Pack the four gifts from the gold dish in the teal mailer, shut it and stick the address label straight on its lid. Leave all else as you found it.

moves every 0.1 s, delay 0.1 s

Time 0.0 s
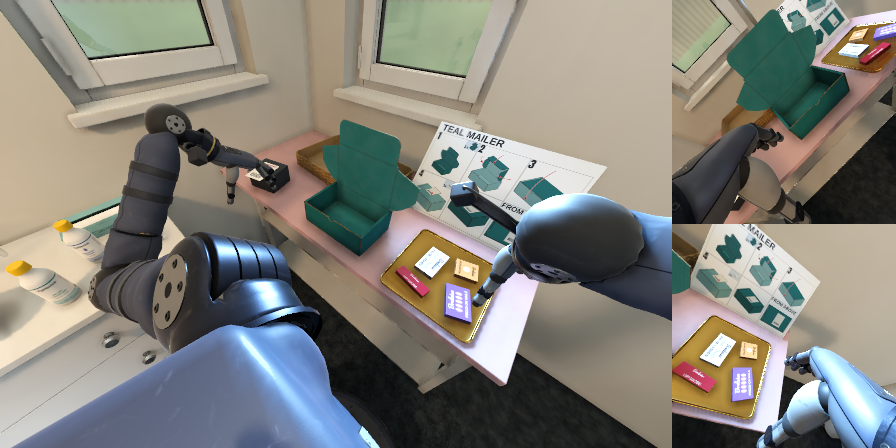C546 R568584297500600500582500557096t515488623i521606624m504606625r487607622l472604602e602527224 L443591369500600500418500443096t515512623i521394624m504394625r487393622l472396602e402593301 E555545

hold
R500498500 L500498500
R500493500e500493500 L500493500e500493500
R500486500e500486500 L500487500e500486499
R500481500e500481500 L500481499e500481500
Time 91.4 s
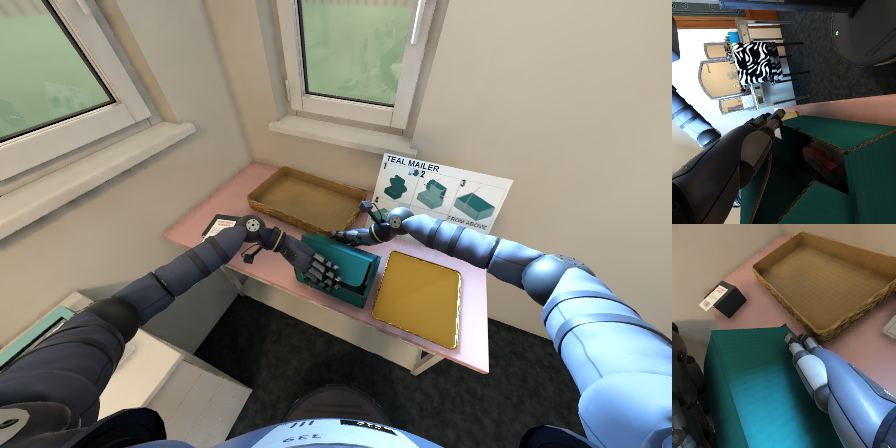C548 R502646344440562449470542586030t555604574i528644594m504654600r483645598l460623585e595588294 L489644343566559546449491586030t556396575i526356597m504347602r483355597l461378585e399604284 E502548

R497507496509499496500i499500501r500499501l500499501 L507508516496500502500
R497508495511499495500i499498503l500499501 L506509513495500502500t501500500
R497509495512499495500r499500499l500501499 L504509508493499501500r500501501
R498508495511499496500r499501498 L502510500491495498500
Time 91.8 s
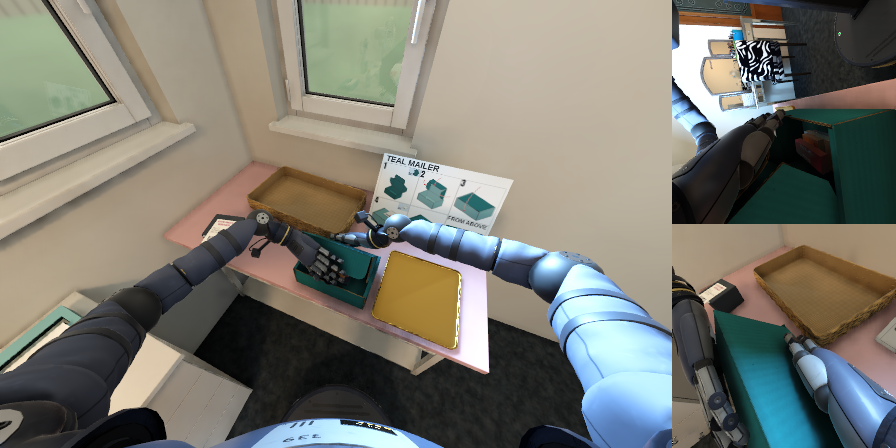C548 R501650344445573459472530591029t555604574i527645594m505652603r483644599l460622586e597586294 L491647349565563541449496586030t556397575i526356597m504347602r483354597l461377584e406604289 E502548

R498507496509499496500i500497503 L500511493490493495500t498499500l499501501
R498506496507499497500m501498502 L498512488489491494500t500500499
R497506496506499497500i500497503 L497511487489491494500t499500500
R498507496506499497500 L498511488489491494500l498502502
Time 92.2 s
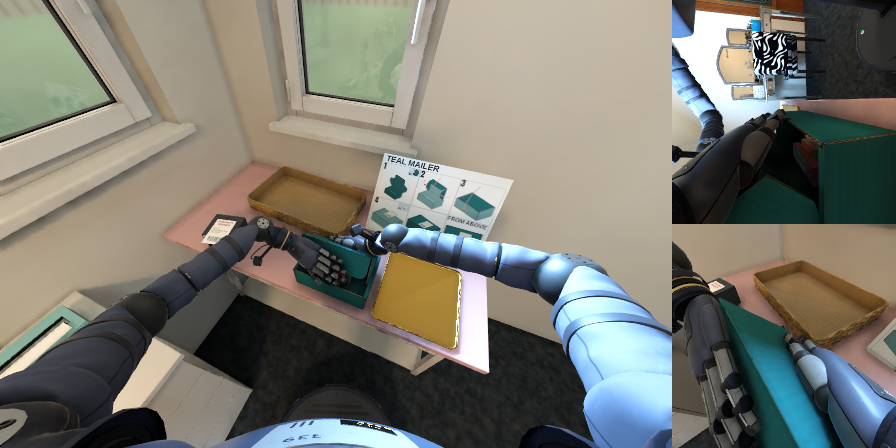C548 R501652344449581470474519595028t555604574i527644596m506650605r482644597l460623585e598587293 L491652345566565538441513580030t556396574i526356597m504347602r483355598l461375582e405609283 E502548

R498507496507499497500t501499501m500500499 L498511488489491494500e494507485
R498508496507499496500i499498503m500501499 L497510488489491495500
R498508496507499496500m499502497 L497509487488492497500l497504505
R498508496507499497500m499503497 L498509487488492498500
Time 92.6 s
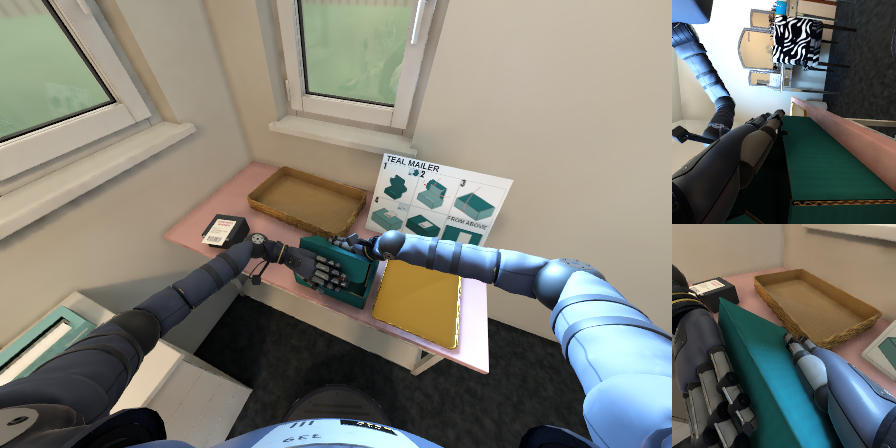C548 R501654344454586478474511596028t555604574i527643597m506651604r482645597l460623585e597590291 L490657339567566536434529569030t555396575i526356597m504347602r483355598l461375582e402612277 E502548

R499508497507500497500 L498509488488492499500l496503504
R499508497507500496500i500499501 L497509488488493499500l496504505
R499508497507499496500e498507496 L497509488488493500500l496505505
R499509497508499496500 L498510489489493500500l497506506
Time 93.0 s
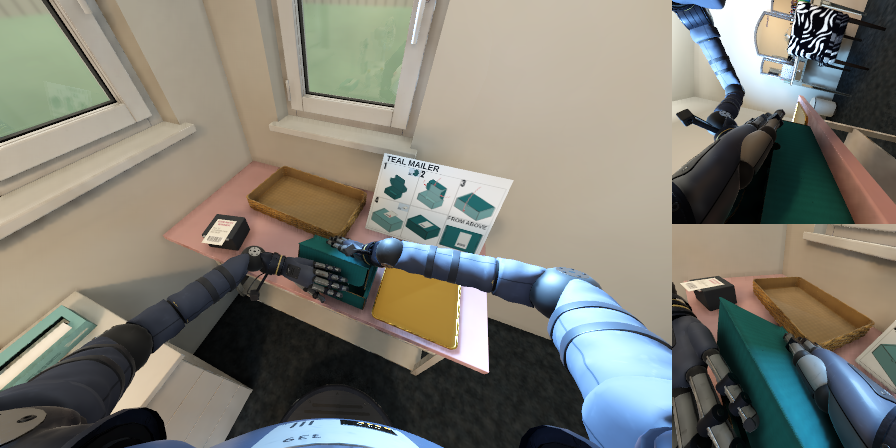C548 R501656344457589487474502597029t555604574i527643597m505653602r482645597l460623585e597593289 L489661333565570531429541557030t555396575i526356597m504347602r483355598l461376584e400614272 E502548

R499510498509500496500 L498511489490494500500l496506506
R499510499510500496500 L497512490490494501500l496504503
R499510500512500495500i500498502 L497512490490494502500l496503502
R500512501513500494500 L496513491490496502500
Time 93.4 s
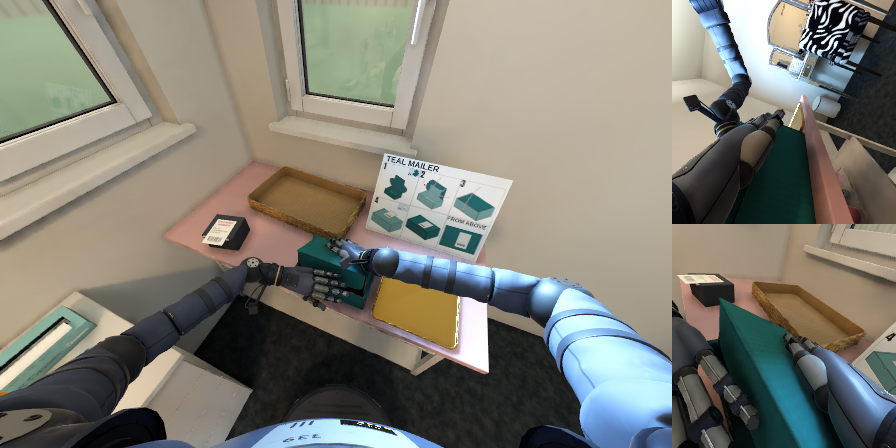C548 R501660345463593499474490596029t555604574i527644597m505653602r482645597l460623585e596599286 L489666327562574526425547546030t555396575i526356597m504347602r483355598l461378587e399615268 E502548

R501513501515500493500 L495513492490497502500l496502501
R501512501513500494500 L494510490492498502500
R500509500508500496500i500499501 L492505485
R501508500507500496500 L487499482497498501500l496500500e482493488
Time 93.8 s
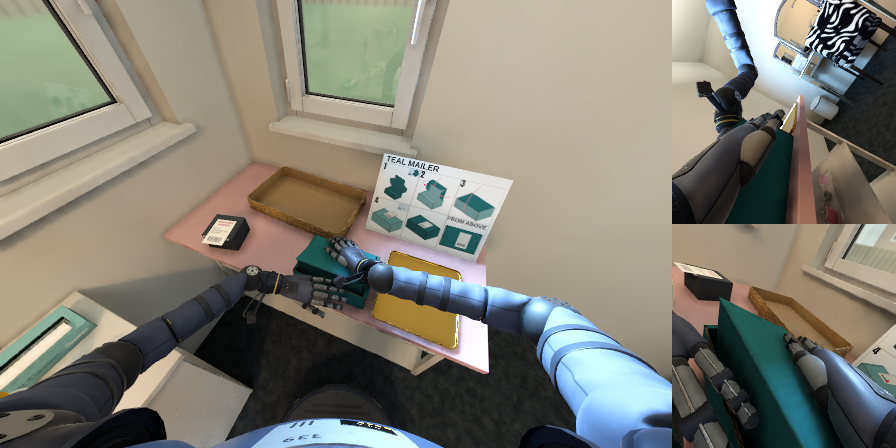C548 R502663346470594516473476593029t556604575i527643597m505653602r482645597l460623585e594605281 L487671322559578520422549539030t555396575i526356597m504347602r483355598l461379587e398615266 E502548

R501508502509500495500 L482495482496497502500l499498499
R501509503511500495500i500499501e494511492 L473487489494494505500l502497498
R502510503512500495500 L465478501491491508500l503498498
R502510503512500494500 L461473508489490510500
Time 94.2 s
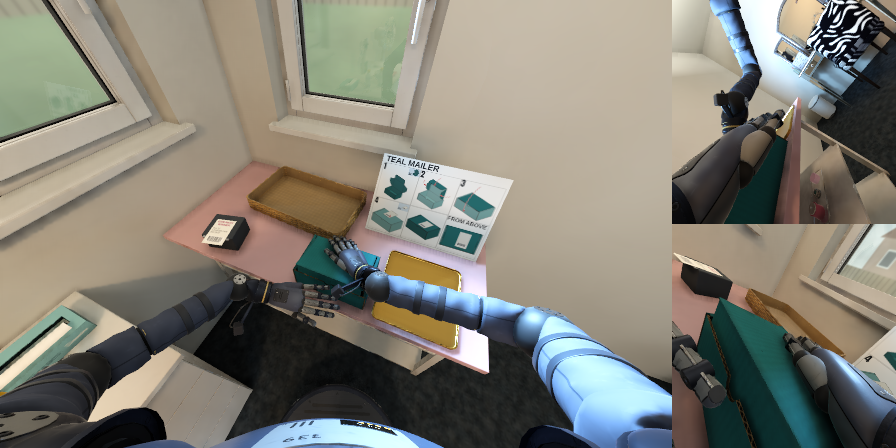C548 R503665348476592530471464588029t556604575i527643597m505653602r482645597l460623585e592610277 L476667316553583518417547529030t555396575i526356597m504347602r483355598l458377586e385606260 E502548

R502509504511500494500 L461472510489490510500
R502508504510500495500 L460472510489490510500l501501501
R502508504509500496500 L460472509489489510500l500498497
R501506503507500497500 L460472509489489510500
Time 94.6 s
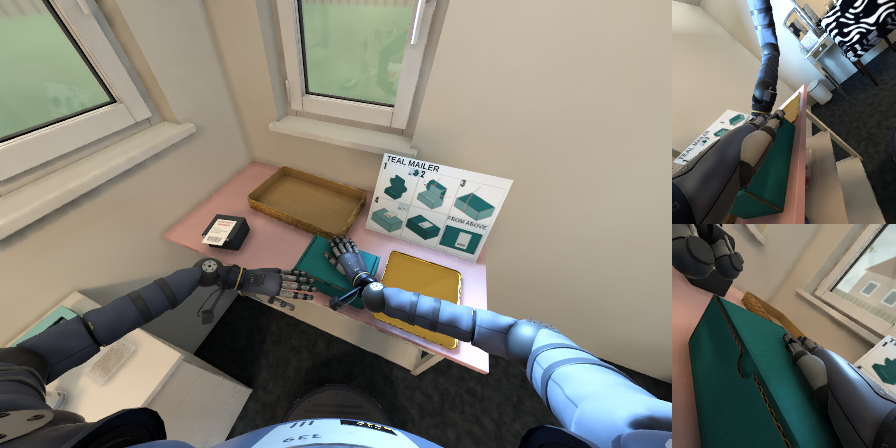C548 R504668350482588544467452582029t556604575i527643597m505653602r482645597l460623585e589615273 L458655320537592511407536508030t555396575i526356597m504347602r483355598l461380589e374591260 E502548

L461473510489490510500e483466500
R501495500498501500500i500501500 L473481508492493507500
R501482498495501502500i500501499 L489493504
R503468491493500501500e517481511
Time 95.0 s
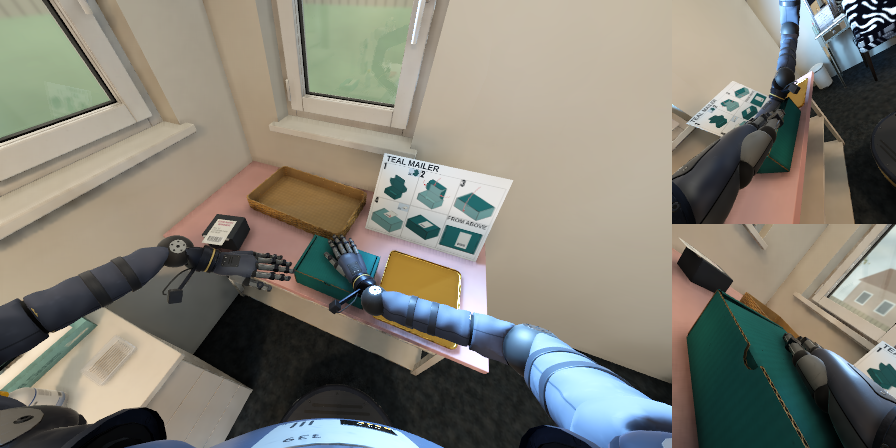C548 R504666350483588545467452582030t556604575i527643597m505653602r482645597l460623585e591613274 L444645323524597502403524492030t555396575i526356597m504347602r483355598l461379588e369581260 E502548

R507462480491498499500i500501498e524474513
R511462470490497496500i500502497e526472510
R514465463489497494500i500502497e525473506
R514465461488497494500t500501500i500502497e523473505
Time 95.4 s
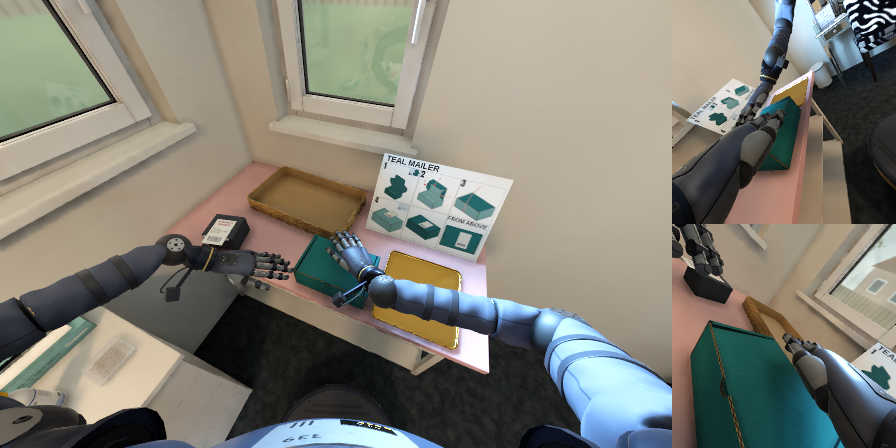C548 R507651339485593532464464586029t556603575i526642599m505653602r482645597l460623585e602602278 L444645323524597502403524493030t555396575i526356597m504347602r483355598l461379588e369582260 E502548

R514465461488496494500 L500500500
R515465461488496494500
R515466461488497493500
R510476472491498495500t497501500
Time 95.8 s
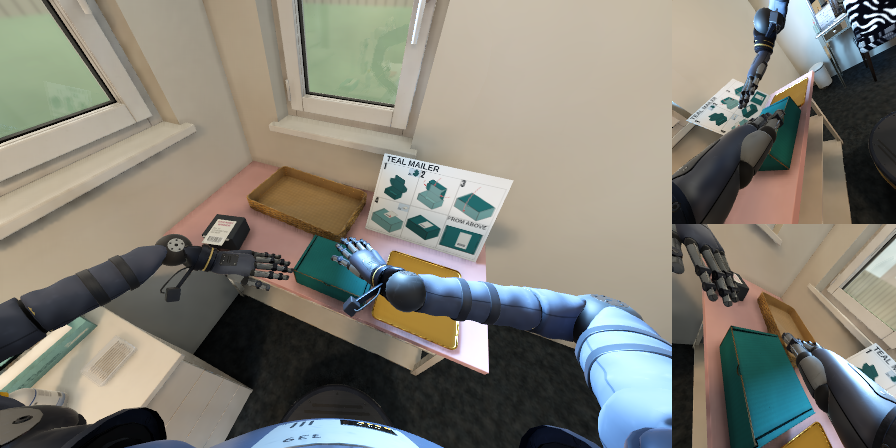C548 R514636321492598515457483589029t558603574i526641600m505653602r482645597l460623585e609592279 L444645323524597502403524493030t555396575i526356597m504347602r483355598l461379588e369582260 E502548

R504490489t499501500 Ll500501501
R501498499499499499500t498501500 Ll500498497
Rt501500500
Rt499500500
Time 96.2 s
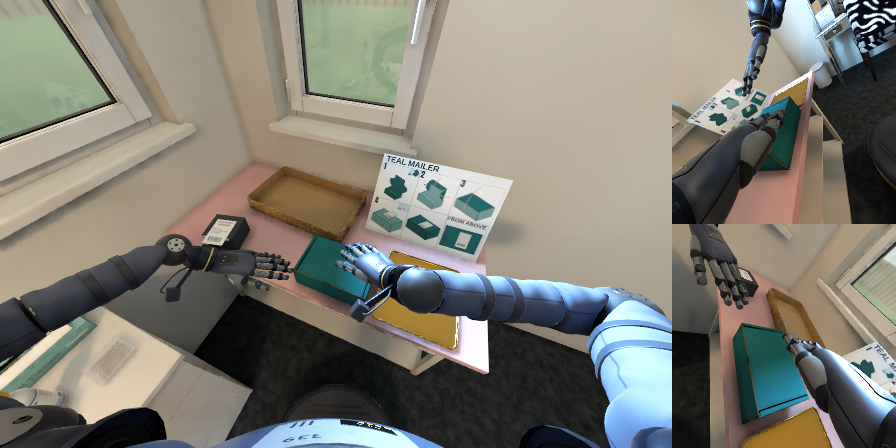C548 R516632316495599510455489589028t555604574i526641600m505653602r482645597l460623585e610590279 L444645323524597502403524493030t555396575i526356597m504347602r483355598l461380589e369582260 E502548

Lt506503501i500503503m500501501
Rt499500500 Lt521524515i499512513m500509509r500512511l499499499
Lt520554533i498525521m501525518r502557523l503527515
Lt493581546i498533523m502535521r506595498l512567507
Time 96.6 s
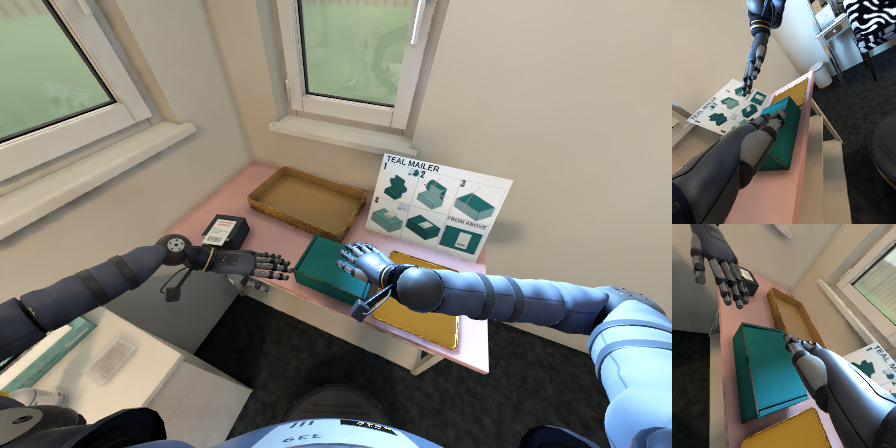C548 R516632316495599510455489589028t555604574i526641600m505653602r482645597l460623585e610590280 L444645323524597502403524493035t568407581i526362604m504352607r483362604l461380589e369582260 E502548

Lt448592537i498525515m502534515r507589459l518578478
Lt442568519i499514507m501524507r505550450l512554459
Lt461539503m500513502l508517465
Lt487516496r501501491l504501485
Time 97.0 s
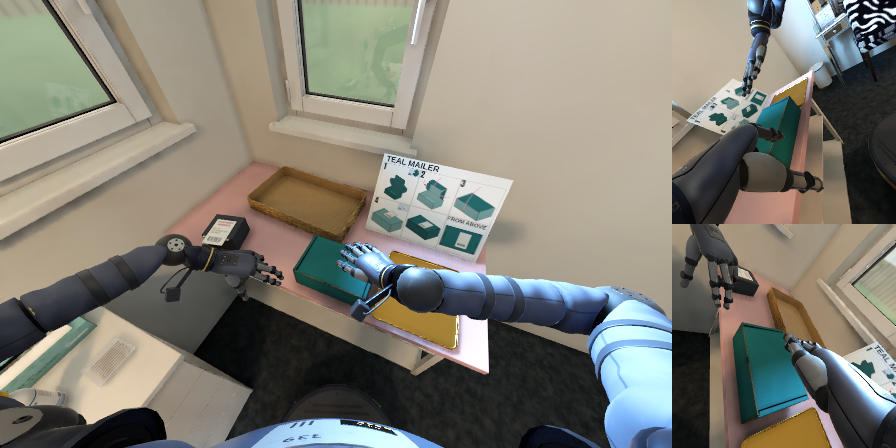C548 R516632316495599510455489589028t555604574i526641600m505653602r482645597l460623585e610590280 L444645323524597502403524493096t526503626i524394624m506391625r490460573l477461569e369582260 E502548

Lt493506498r500500495l502500495
Rt506497502i500500499m500499501 Ll501500497
Rt521476515i498491509m499491508r501497504l500499501
Rt519446533i496477518m499478517r502489511l502496505
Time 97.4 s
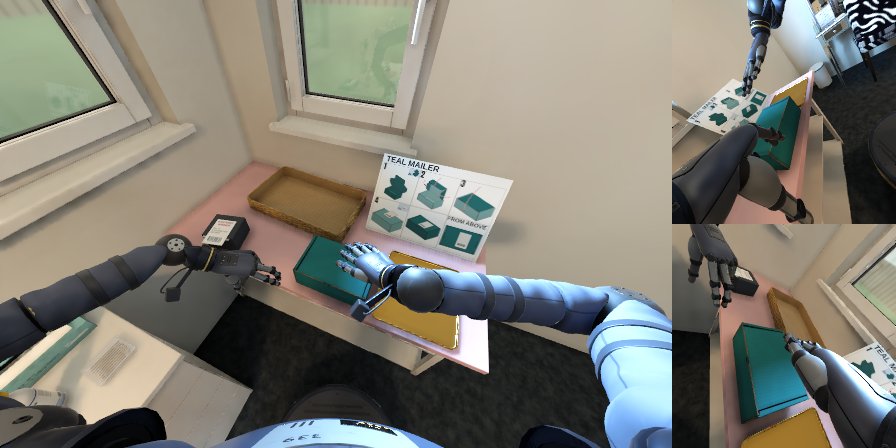C548 R516632316495599510455489589029t558602575i526640602m505653602r482645597l460623585e610590280 L444645323524597502403524493096t516512623i524394624m506394625r490460567l479461560e369582260 E502548

Rt493419545i496474518m499466518r504476519l506492509
Rt448408536i497474515m500463515r504468519l509486513
Rt443432519m500474508r503476513l509485512
Rt455462503r502484506l506490508
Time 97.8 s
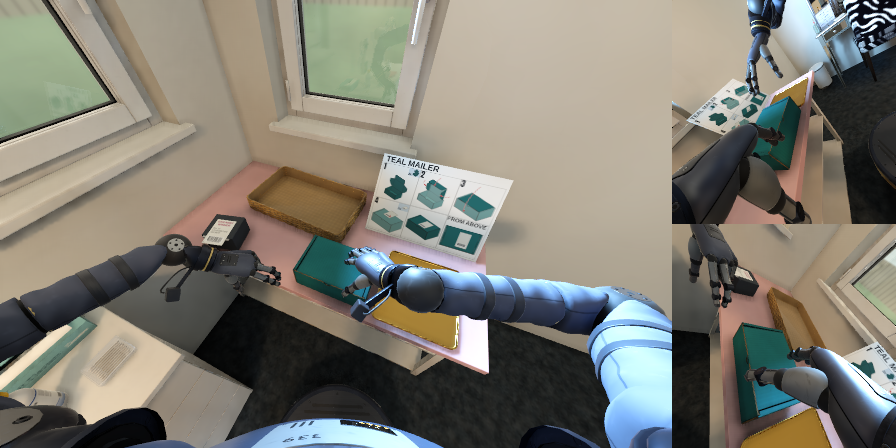C548 R516632316495599510455489589084t546513625i522611622m504614623r486617618l468612596e610590280 L444645323524597502403524493096t516513623i524394624m506394625r490460566l479461560e369582260 E502548

Rt483484497r501494502l503496503
Rt494499499i500498501m500497500r501495501l501497502 L500500500500499500500t500498501i500503501m500502500
R502501505498496500500t498506501i500495502m500495500r500494500l501496503 L491501505502493498500t499490501i500513501m500510500
R505502514496491500500t499506501m500495500r500494500 L478503513504485495500t499489501i500514501m500512500
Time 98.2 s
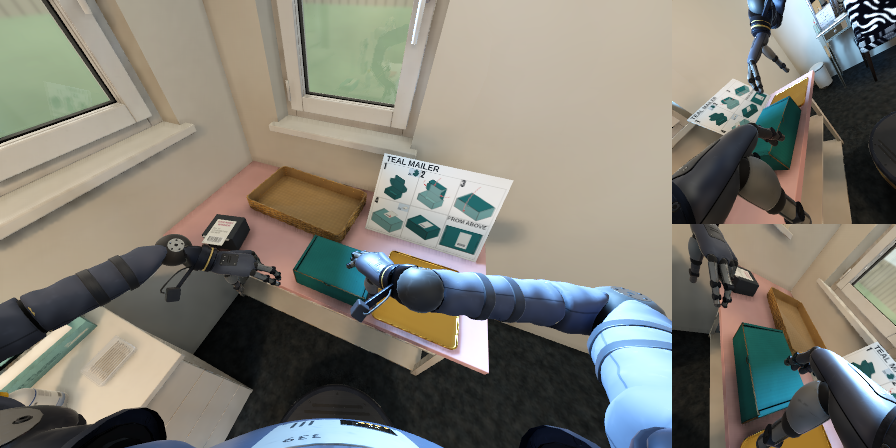C548 R516632316495599509454490588096t516491624i521605624m504606625r488606621l472604602e611589280 L444645323525597503404525491096t516511623i523396625m506395625r490460566l479461560e368581258 E502548

R508503522494485500500t499506500i500495501m500495500r500495500 L466505520506478493500t500487501i500512500m500512500
R509504528492480499500t500504500m500495500r500494500l500496502e509471509 L459506524508474492500t500488500i500510500m500512500
R511504531491479500500t500504500i500500499m500495500r500494500l500495502 L456506527508471492500t500488500i500511500m500512500
R511503532491479500500t500504500m500495500r500494500l500495502 L457506528508471492500t500488500i500511500m500512500e501513476
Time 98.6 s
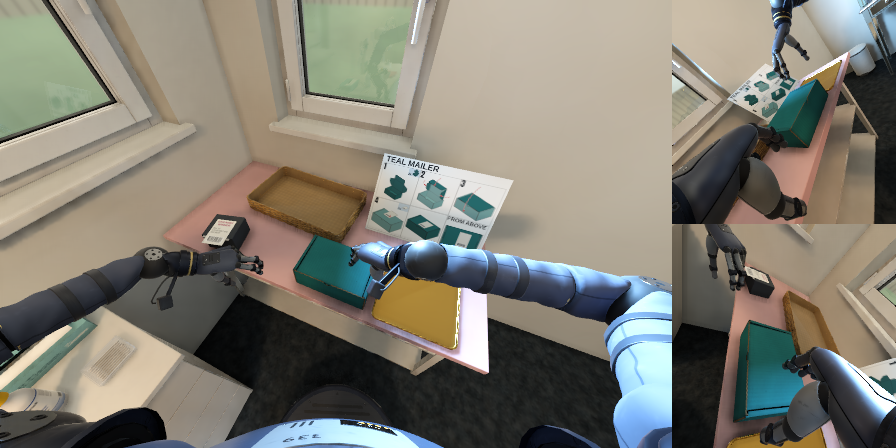C548 R519633326496600497434499575084t515498624i521596627m504599625r488598621l472598606e614578283 L428647333531593522415537462069t515496625i523413626m506411625r490460566l479461560e365579249 E502548

R508502524494485501500t500504500i500504498m500495500r500494500l500495502 L458507528509471492500t500488500i500511500m500512500e509530472
Rt500504500i500504498m500495500r500494500l500494501 L458508527509470491500t500489500i500512500m500512500e517542471
R501500500500499500500t500504500i500509498m500495500r500494500l500495501 L458508527509469491500t500490500i500505500m500511500e525549474
Rt500504500m500495500r500494500l500497500 L458508527508469492500t500492500i500505500m500505500e534554480
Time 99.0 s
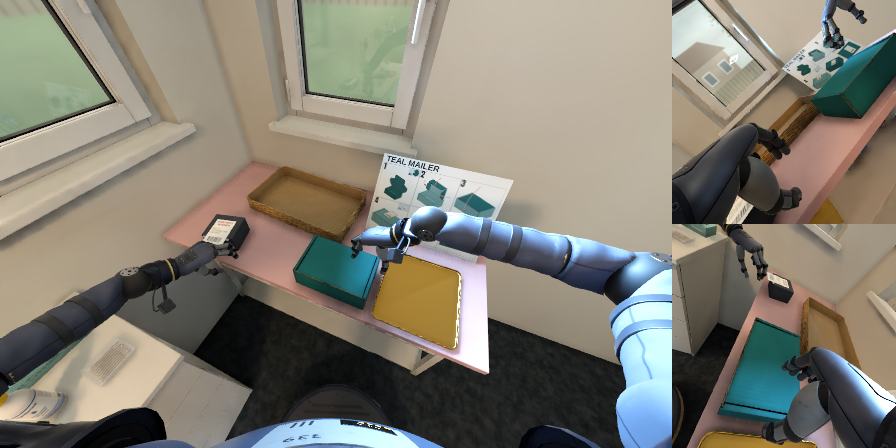C548 R522634334496599489422503562076t515502625i521595627m504593625r488591621l473587610e613575286 L410650347528584546445553435040t515482624i523427626m506426626r490460566l479461560e372595237 E502548

Rt500504500m500495500r500494500l499501499 L458508527508470491500t500497500m500503500e540553487
Rt500504500m500495500r500495500 L458509525509470491500t500501500i500502500e542547496
Rt500504500m500495500r500495500l499503498 L471507517506478494500t500496499i500504499m500504499r500499499l500500499
Rt500504500m500495500r500495500l499504498 L490503507t500499500i500501500m500501500l501500500
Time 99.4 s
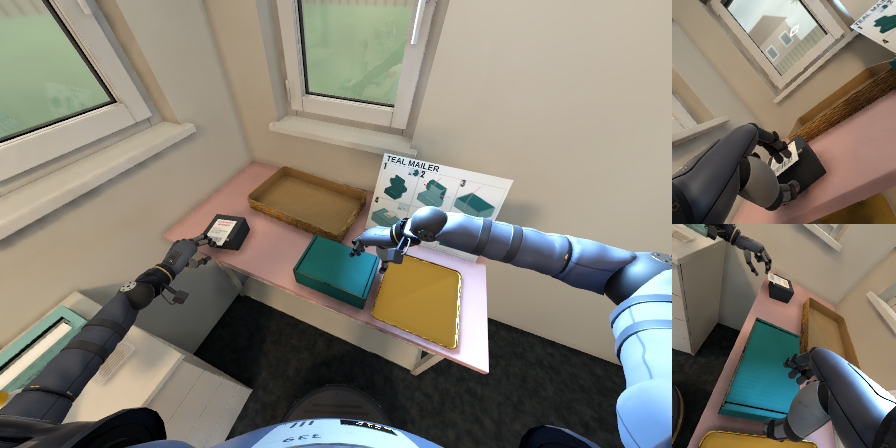C548 R522634334496599490422503563072t515507625i521602625m504587625r488584621l473583611e613575286 L390653358513575565484566426033t515478625i523430626m506430626r490460566l479461560e387613234 E502548

Rt500504500m500495500r500495500l499508498 L500499502501498500500
Rt500504500m500495500r500495500 Ll500500501
Rt500504500m500495500r500495500 Lr500500501
Rt500504500m500495500r500495500
